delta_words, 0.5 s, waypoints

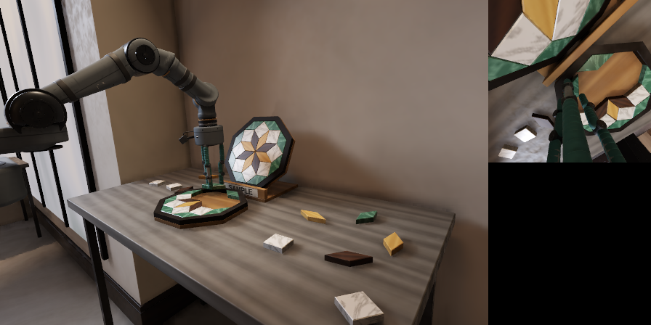R -127 261 933, 0 100 0, 72 0 -69, 41. Base. Camera 317, -1 21 98, 100 6 0

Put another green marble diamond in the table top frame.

R down 13 away 1 tipaway 0 close 3
